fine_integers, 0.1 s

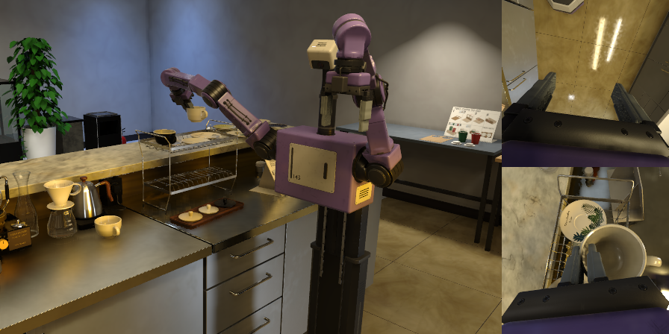R -7 -804 439, -63 -12 -77, -28 96 7, 13. L 483 329 581, 0 0 -100, 0 100 0, 94. Base. Camera 1493 930 773, -72 -64 -26, -67 74 3
-670,-80422,43902,3739,-24197,376,1279,48297,32918,58101,-6,-31414,-4,9400,0,0,0

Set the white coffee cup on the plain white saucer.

-633,-80415,39677,3688,-24198,327,0,48303,32932,58094,-17,-31412,3,9400,5,1,1
